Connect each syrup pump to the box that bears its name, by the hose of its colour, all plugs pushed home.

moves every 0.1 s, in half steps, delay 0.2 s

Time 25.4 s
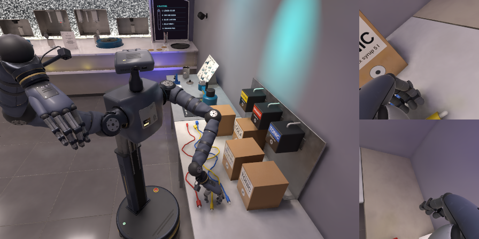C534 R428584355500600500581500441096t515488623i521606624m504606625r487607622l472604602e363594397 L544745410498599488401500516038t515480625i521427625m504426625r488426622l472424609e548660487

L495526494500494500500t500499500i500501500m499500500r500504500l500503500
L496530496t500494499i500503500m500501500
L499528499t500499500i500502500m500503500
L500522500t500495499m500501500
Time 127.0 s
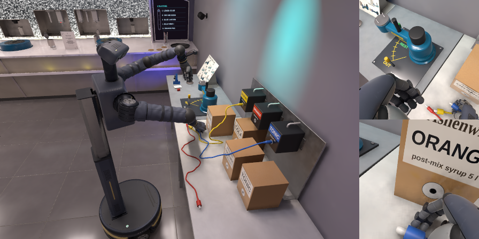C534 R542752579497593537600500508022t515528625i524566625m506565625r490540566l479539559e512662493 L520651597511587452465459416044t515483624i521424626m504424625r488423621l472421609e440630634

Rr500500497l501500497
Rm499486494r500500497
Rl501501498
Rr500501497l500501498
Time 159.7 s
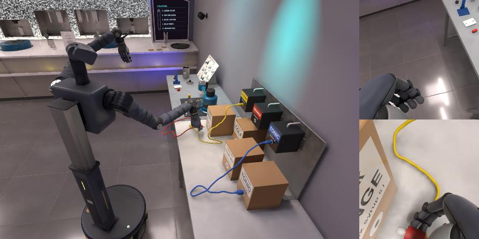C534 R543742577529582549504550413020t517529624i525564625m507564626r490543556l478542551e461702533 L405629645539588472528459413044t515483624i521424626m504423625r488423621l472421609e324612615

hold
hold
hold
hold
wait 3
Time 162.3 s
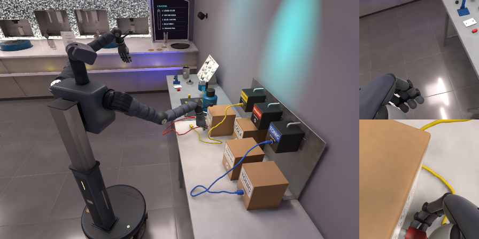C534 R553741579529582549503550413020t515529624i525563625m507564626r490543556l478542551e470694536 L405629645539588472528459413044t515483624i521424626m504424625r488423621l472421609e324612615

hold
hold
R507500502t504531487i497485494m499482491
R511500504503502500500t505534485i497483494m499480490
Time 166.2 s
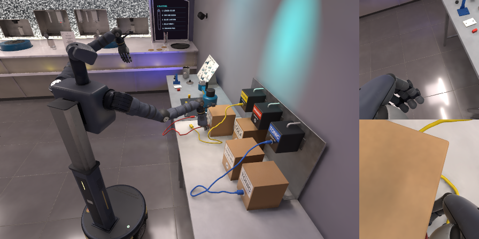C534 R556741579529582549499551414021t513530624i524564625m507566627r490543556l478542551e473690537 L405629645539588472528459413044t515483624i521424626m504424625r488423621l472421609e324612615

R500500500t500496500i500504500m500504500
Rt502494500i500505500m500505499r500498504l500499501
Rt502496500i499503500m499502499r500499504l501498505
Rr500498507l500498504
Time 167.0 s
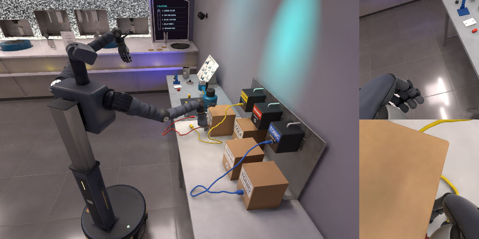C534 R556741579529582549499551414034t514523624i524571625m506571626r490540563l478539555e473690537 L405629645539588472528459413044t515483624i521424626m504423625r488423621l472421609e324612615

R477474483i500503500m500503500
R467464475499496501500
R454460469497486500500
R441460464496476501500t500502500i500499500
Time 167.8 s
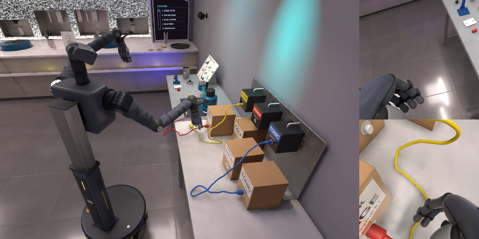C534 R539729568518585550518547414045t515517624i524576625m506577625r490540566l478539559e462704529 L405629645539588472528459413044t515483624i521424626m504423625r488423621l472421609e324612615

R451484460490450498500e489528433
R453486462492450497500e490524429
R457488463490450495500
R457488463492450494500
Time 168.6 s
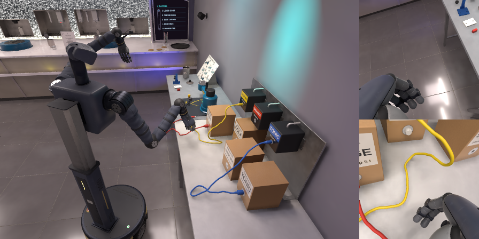C534 R517723550490591540577532444044t515517624i524576625m506576625r490540566l478539559e455716501 L405629645539588472528459413044t515483624i521424626m504423625r488423621l472421609e324612615

R460490464496452493500
R460490464496452490500e483498424
R458490465499450490500e479494422
R460490466499452493500
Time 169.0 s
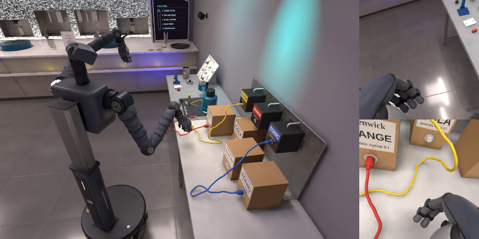C534 R508721542483593531593526475044t515517624i524576625m506576625r490540566l478539559e451717486 L405629645539588472528459413044t515483624i521424626m504424625r488423621l472421609e324612615

R466492471499460493500
R474494477500470494500
R481496485502478496500
R486498491500484497500
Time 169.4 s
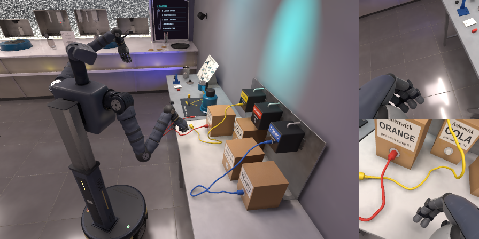C534 R500719535480595524598519507044t515517624i524576625m506576625r490540566l478539559e447716471 L405629645539588472528459413044t515483624i521424626m504424625r488423621l472421609e324612615

R493500495
hold
hold
hold
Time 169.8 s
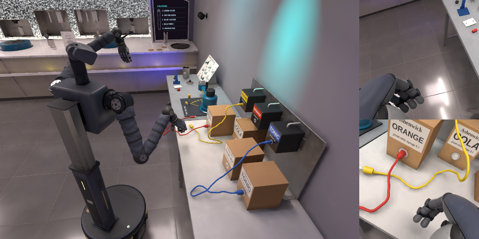C534 R498718533479595523597517516044t515517624i524576625m506576625r490540566l478539559e444715466 L405629645539588472528459413044t515483624i521424626m504423625r488423621l472421609e324613615

B500500495
B500500488
B500500478
R502500496 L503500497 B500500470
B500500462
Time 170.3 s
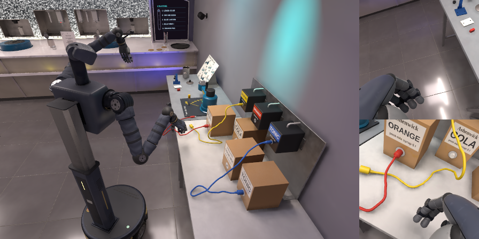C534 R498718530480595523598518513044t515517624i524576625m506576625r490540566l478539559e443715465 L408629644539588471526459413044t515483624i521424626m504423625r488423621l472421609e326613616

L503500497 B500500455
B500500448
B500500442
L501498499 B500500436
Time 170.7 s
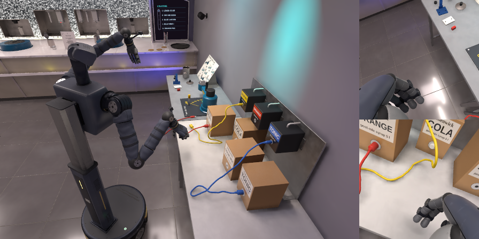C534 R501718513483595525598518501044t515517624i524576625m506576625r490540566l478539559e439715456 L426629637535588466516459410044t515483624i521424626m504423625r488423621l472421609e339613619

R500500497 B500500431
B500500427
L501500499 B500500423
B500500420
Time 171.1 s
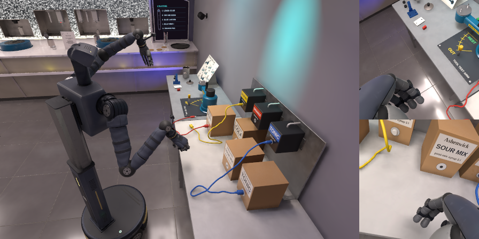C534 R501718485488595528597518482044t515517624i524576625m506576625r490540566l478539559e429715442 L452629622527588460498459409044t515483624i521424626m504423625r488423621l472421609e362612621

B500500418
L499500499 B500500417
B500500417
B500500418
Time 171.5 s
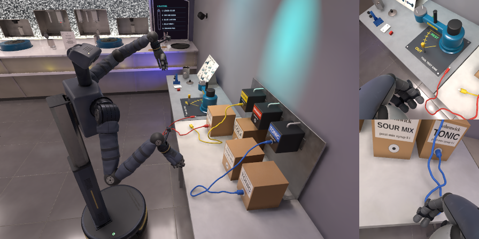C534 R493718452495595530590518459044t515517624i524576625m506576625r490540566l478539559e413715428 L479629596517588455476459412044t515483624i521424626m504423625r488423621l472421609e391612617

B500500420
B500500422
B500500425
B500500429
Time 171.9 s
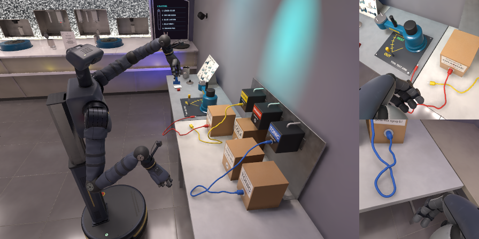C534 R477718421503595531577518438044t515517624i524576625m506576625r490540566l478539559e394715418 L499629565505588452455459421044t515483624i521424626m504424625r488423621l472421609e419612607

B500500435
B500500440
B500500446
B500500453
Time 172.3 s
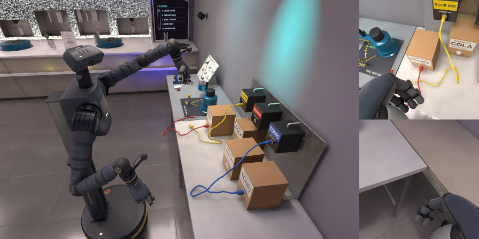C534 R458718399509595530562518424044t515517624i524576625m506576625r490540566l478539559e375715413 L509629535495588452439459432044t515483624i521424626m504424625r488423621l472421609e440612592

R501500501 L500500503 B500500461
B500500469
L500500506 B500500477
R500498503 B500500485
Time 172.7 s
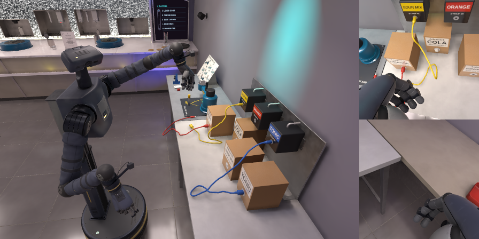C534 R444718387513595528551518416044t515517624i524576625m506576625r490540566l478539559e362715412 L512629515489588453431459441044t515483624i521424626m504424625r488423621l472421609e453612580

R503498503 B500500493
B505500497
B515500497
B527500495
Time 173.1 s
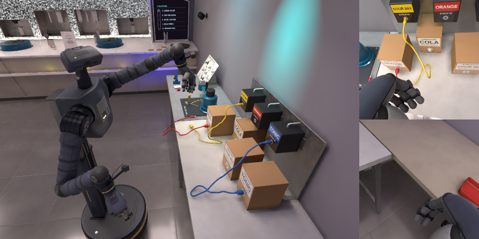C534 R440718384514595527548518414044t515517624i524576625m506576625r490540566l478539559e358715412 L513629509487588454428459443044t515483624i521424626m504423625r488423621l472421609e457613575

B538500492
B548500489
B556499487
B561499486
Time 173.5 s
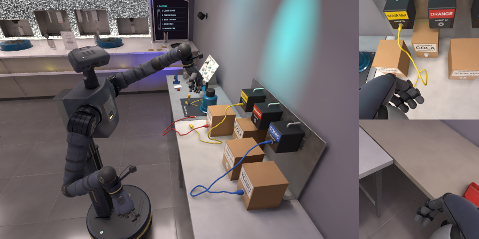C534 R450718382515595527547517413044t515517624i524576625m506576625r490540566l478539559e367715411 L525628506487588454427460445044t515483624i521424626m504424625r488423621l472421609e468613573

B564499487
R500500500 B564499487
B562499486
B557499488
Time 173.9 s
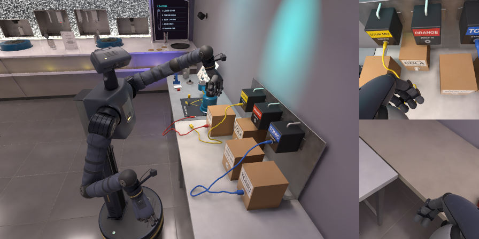C534 R472718377516595526543518411044t515517624i524576625m506576625r490540566l478539559e389715410 L553629498484588454425459448044t515483624i521424626m504423625r488423621l472421609e497613568

B550499490
L493496501 B541500492
B530500494
B518500495
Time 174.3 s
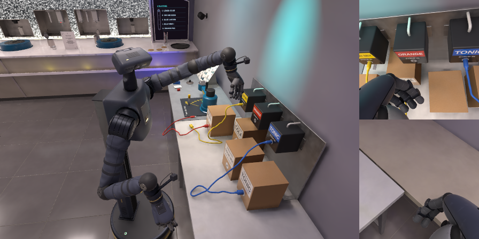C534 R492719372516595526539518410044t515517624i524576625m506576625r490540566l478539559e411715407 L577629489482588455423459451044t515483624i521424626m504423625r488423621l472421609e524613561

hold
hold
hold
hold
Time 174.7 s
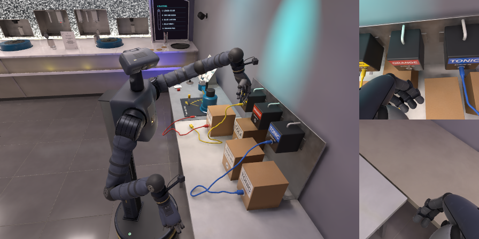C534 R497718370517595526539518409044t515517624i524576625m506576625r490540566l478539559e418715406 L583629487482588455423459451044t515483624i521424626m504423625r488423621l472421609e534613558

hold
L499516520501496499500t500498500i500502500m500502500r500501500l500501500
L485530543503490497500t500496500m500501500r500502500l500503500e491498553
L473542566504484499500t501491499i500505499m500502499e484504576
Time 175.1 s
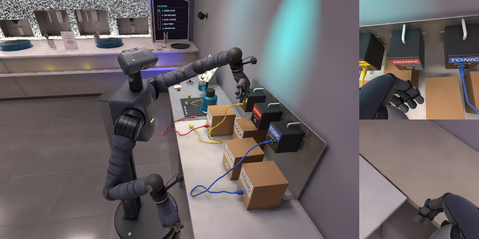C534 R496718370517595526539518409044t515517624i524576625m506576625r490540566l478539559e418715406 L582629487482588455423460451044t515483624i521424626m504424625r488423621l472421609e534613558

L467550583506482498500t500498500i500502500m500501500
L468558587507480496500t500501500i499500500m500501500
L471560585509480498500i500498500e475526581
L471560582507480499500i500499500e465510579
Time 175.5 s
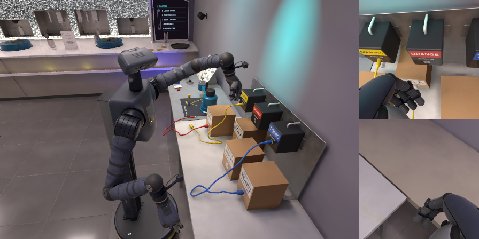C534 R496718371517595526539518409044t515517624i524576625m506576625r490540566l478539559e418715406 L577639502490590457428464441035t515477624i521428625m504426625r488425621l472424609e531615573

L469560583507480499500e461510574
L468558584507480499500e462520569
L468558584507480499500
L469560583507480499500
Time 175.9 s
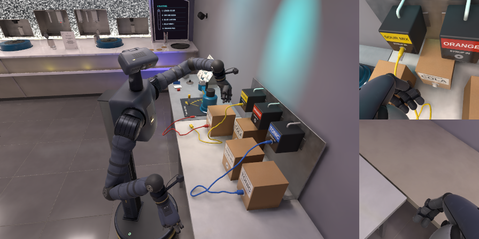C534 R496718370517595526539518409044t515517624i524576625m506576625r490540566l478539559e418715406 L570653520498592461438468428039t515480624i521426625m504426625r488425621l472424609e524619591

L469560583510482499500
L469560583510482499500
L471560582507480499500
L469560583507480499500
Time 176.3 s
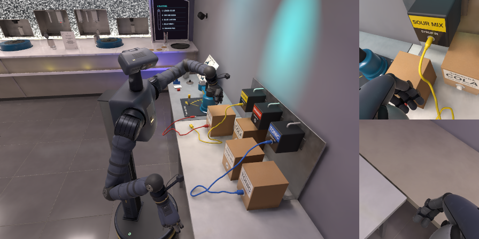C534 R496718370517595526539518409044t515517624i524576625m506576625r490540566l478539559e418715406 L564666539505594466449473418039t515480624i521426625m504426625r488425621l472424609e515626604

L469560583508480501500
L471560582508480501500e444524542
L471562582508480501500e441522539
L471562582508480501500e441520533
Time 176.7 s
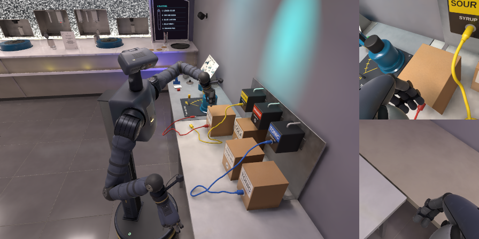C534 R496718370517595526539518409044t515517624i524576625m506576625r490540566l478539559e418715406 L557679557510596472462478410039t515480624i521426625m504426625r488425621l472424609e503634615

L470562580508482501500
L471562582507482502500
L471562582507480502500
L472564580508480501500
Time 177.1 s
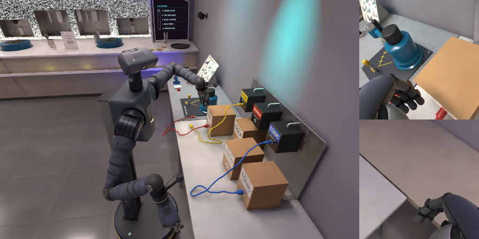C534 R496718370517595526539518409044t515517624i524576625m506576625r490540566l478539559e418715406 L551693575513597480475483405039t515480624i521426625m504426625r488425621l472424609e490638623

L471564579508482501500
L471564579507482502500
L471564579507480502500
L474566579508480503500
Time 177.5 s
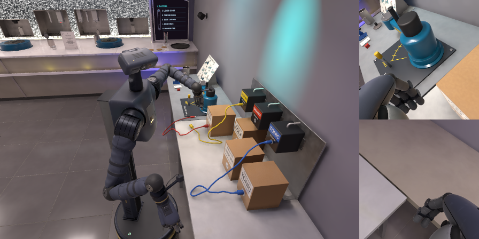C534 R496718370517595526539518409044t515517624i524576625m506576625r490540566l478539559e418715406 L545707593515598487489488401039t515480624i521426625m504426625r488425621l472424609e478642627

L473568578508482503500
L473568578507482502500
L473570575507482502500
L474572574507482502500
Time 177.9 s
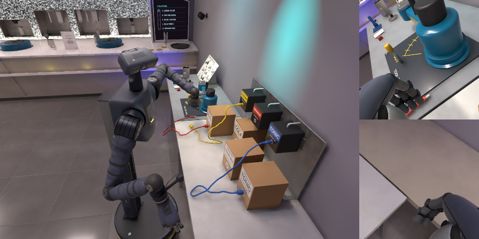C534 R496718370517595526539518409044t515517624i524576625m506576625r490540566l478539559e418715406 L539722611514599494503494400039t515480624i521426625m504426625r488425621l472424609e471643629

L477572568507484502500
L481564554505488503500
L486554539504490502500
L491542524
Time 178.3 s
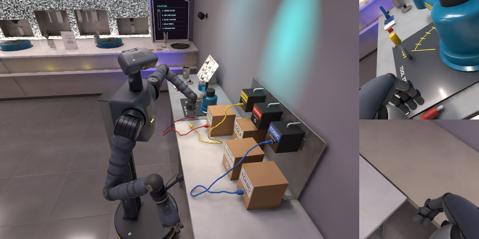C534 R496718370517595526539518409044t515517624i524576625m506576625r490540566l478539559e418715406 L533737626512599500516498401039t515480624i521426625m504426625r488425621l472424609e471644629

L495532512
L497516505501498501500
hold
L501500499
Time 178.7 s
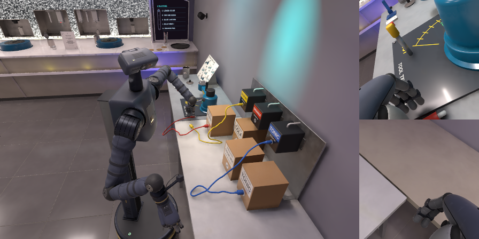C534 R496718370517595526539518409044t515517624i524576625m506576625r490540566l478539559e418715406 L531746631512599502519500402039t515480624i521426625m504426625r488425621l472424609e475645628

hold
Lt500497500i500504500m500504500r500504500l500504500
L501506501500502497500t500496500i500505500m500505500l500505500
L503512500t500496500m500505500r500504500l500505500
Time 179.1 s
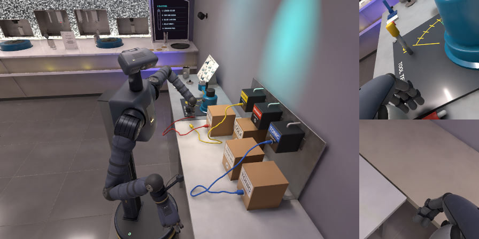C534 R496718370517595526539518409044t515517624i524576625m506576625r490540566l478539559e418715406 L532746631511599502520500402039t515480624i521426625m504426625r488425621l472424609e476646628

L504514499500502500500t500496500i500505500m500505500r500504500l500505500
L506514498500504500500t500497500i500504500m500504500r500504500
L503512497t500497500r500504500
L503508497m500501500
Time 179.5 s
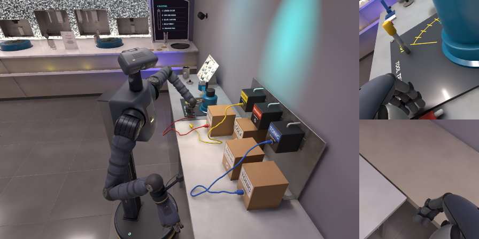C534 R496718370517595526539518409044t515517624i524576625m506576625r490540566l478539559e418715406 L532749631512599502518500402028t515475624i521432625m504432625r488431621l472430609e477646627

L502504496t501491498i500505499m500502499
L501504492t500499500i500501500m500501500
L501504489t500494498i500504499m500502499
L502506490t499503501i500498501m500499501
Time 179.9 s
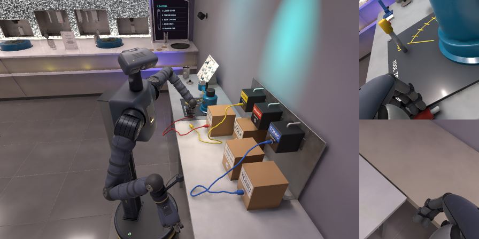C534 R496718370517595526539518409044t515517624i524576625m506576625r490540566l478539559e418715406 L533750630513599502517500401019t516470623i521437625m504435625r488434621l472432609e479647627

L501510492
L499512493m500499501
L499512496i500499500
L500510497
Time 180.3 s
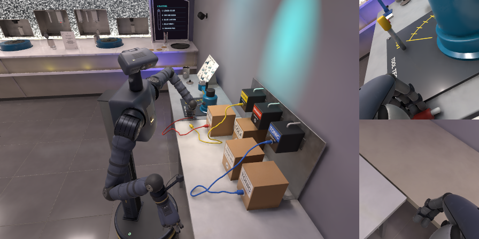C534 R496718370517595526539518409044t515517624i524576625m506576625r490540566l478539559e418715406 L533752628513599502517500401021t515471624i521436626m504434625r488434621l472432609e480648626

L500510497
L500512497
hold
hold
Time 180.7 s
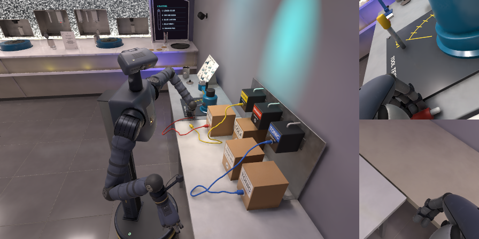C534 R496718370517595526539518409044t515517624i524576625m506576625r490540566l478539559e418715406 L533753628513599503517501402021t515471624i521435626m504435624r488434621l472432609e482649626

Li500505500m500502501r500503500l500505500
Lm500503501r500504500
Li500506500r500504500l500506500
Li500506500m500503501r500504500l500506500
Li500506500r500504500l500506500
